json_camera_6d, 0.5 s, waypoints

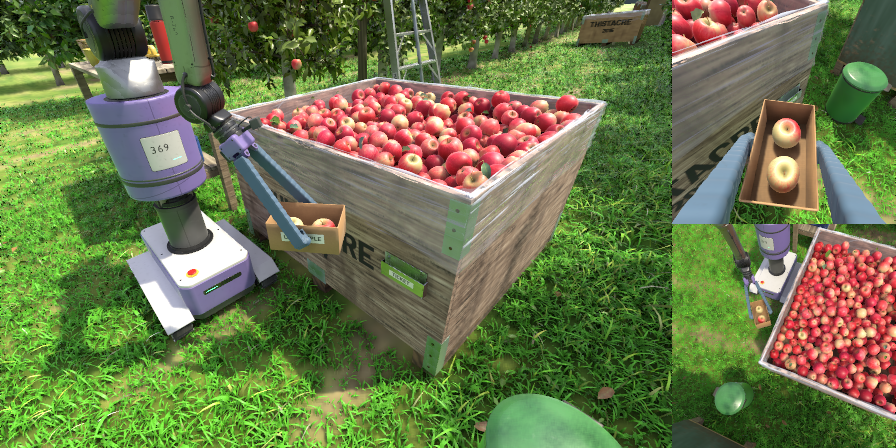R -80 3 900, 59 72 37, -17 56 -81, 128. Camera 1048, -5 -83 -55
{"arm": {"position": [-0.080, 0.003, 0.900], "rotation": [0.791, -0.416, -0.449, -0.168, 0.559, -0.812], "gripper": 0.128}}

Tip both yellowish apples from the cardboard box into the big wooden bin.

{"arm": {"position": [-0.056, -0.101, 0.794], "rotation": [0.769, -0.337, -0.543, -0.304, 0.554, -0.775], "gripper": 0.126}}
